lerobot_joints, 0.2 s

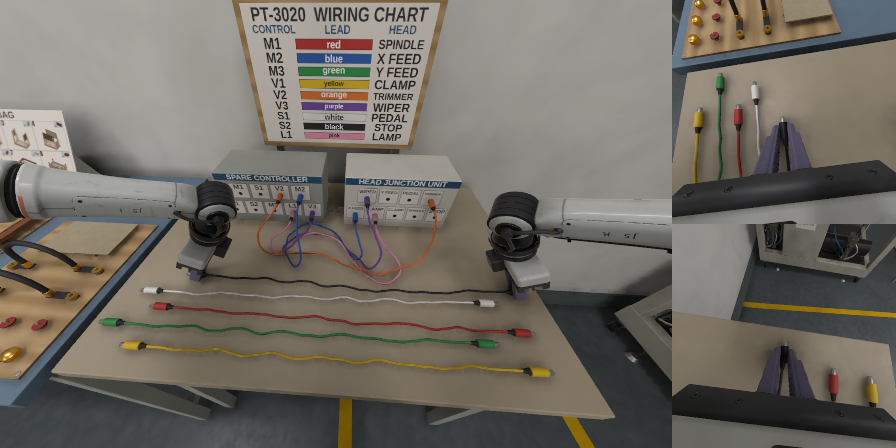R joints 103 50 -125 105 -106 88 -34, 440 -398 19, 0 -50 -87, -100 0 0, 14. L joints 102 44 -124 104 -103 89 -30, 448 360 18, 1 50 -86, 100 -1 0, 14. Torso joints 354. Base. Head 3 44. Camera 152 5 487, 72 4 -69, 5 -100 0
{"right_j1.pos": 103.1, "right_j2.pos": 50.1, "right_j3.pos": -125.2, "right_j4.pos": 104.8, "right_j5.pos": -105.8, "right_j6.pos": 88.1, "right_j7.pos": -33.7, "right_grip.pos": 11, "left_j1.pos": 101.9, "left_j2.pos": 43.8, "left_j3.pos": -124.0, "left_j4.pos": 103.8, "left_j5.pos": -103.5, "left_j6.pos": 89.0, "left_j7.pos": -29.9, "left_grip.pos": 11, "t1.pos": 354.4, "forward.pos": 0.0, "left.pos": 0.0, "turn_left.pos": 0.0, "pan.pos": 3.1, "tilt.pos": 44.0}

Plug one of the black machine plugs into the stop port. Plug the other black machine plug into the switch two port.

{"right_j1.pos": 103.0, "right_j2.pos": 50.2, "right_j3.pos": -125.2, "right_j4.pos": 104.8, "right_j5.pos": -105.8, "right_j6.pos": 88.0, "right_j7.pos": -33.8, "right_grip.pos": 0, "left_j1.pos": 101.9, "left_j2.pos": 43.8, "left_j3.pos": -123.9, "left_j4.pos": 103.7, "left_j5.pos": -103.5, "left_j6.pos": 89.0, "left_j7.pos": -29.9, "left_grip.pos": 0, "t1.pos": 354.3, "forward.pos": 0.2, "left.pos": 0.0, "turn_left.pos": 0.0, "pan.pos": 3.1, "tilt.pos": 44.0}
